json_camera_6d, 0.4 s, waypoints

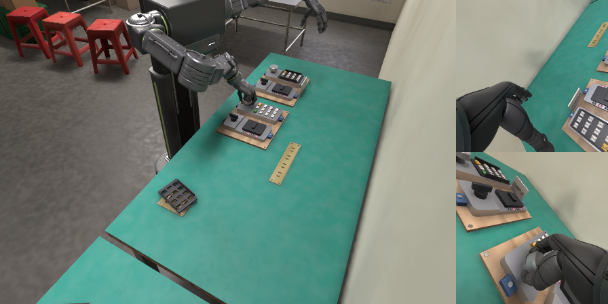R 80 -217 1213, 0 71 71, 99 12 -12, 19, tips 14 24 103, 20 56 104, 6 56 104, -9 36 47, -18 36 43. L 369 -550 1232, -1 70 72, -69 -53 50, 81, tips 13 10 103, 18 -89 104, 3 -90 105, -11 -90 102, -24 -88 86. Base. Camera 763, 0 -70 -72
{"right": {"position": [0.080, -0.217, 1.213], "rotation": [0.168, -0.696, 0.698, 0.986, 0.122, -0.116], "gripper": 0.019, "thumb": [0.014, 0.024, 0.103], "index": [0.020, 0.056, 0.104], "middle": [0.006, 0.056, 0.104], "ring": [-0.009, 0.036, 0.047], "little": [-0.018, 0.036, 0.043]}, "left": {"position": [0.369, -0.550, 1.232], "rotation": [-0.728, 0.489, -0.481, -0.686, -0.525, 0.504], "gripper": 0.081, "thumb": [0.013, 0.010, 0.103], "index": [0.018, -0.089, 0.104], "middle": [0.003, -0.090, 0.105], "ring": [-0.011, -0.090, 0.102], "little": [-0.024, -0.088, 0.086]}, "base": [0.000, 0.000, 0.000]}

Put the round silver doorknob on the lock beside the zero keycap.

{"right": {"position": [0.080, -0.216, 1.211], "rotation": [0.170, -0.696, 0.697, 0.985, 0.124, -0.117], "gripper": 0.024, "thumb": [0.014, 0.023, 0.103], "index": [0.020, 0.059, 0.104], "middle": [0.006, 0.060, 0.104], "ring": [-0.009, 0.036, 0.047], "little": [-0.018, 0.035, 0.043]}, "left": {"position": [0.369, -0.550, 1.232], "rotation": [-0.728, 0.489, -0.481, -0.686, -0.525, 0.504], "gripper": 0.081, "thumb": [0.013, 0.010, 0.103], "index": [0.018, -0.089, 0.104], "middle": [0.003, -0.090, 0.105], "ring": [-0.011, -0.090, 0.102], "little": [-0.024, -0.088, 0.086]}, "base": [0.000, 0.000, 0.000]}
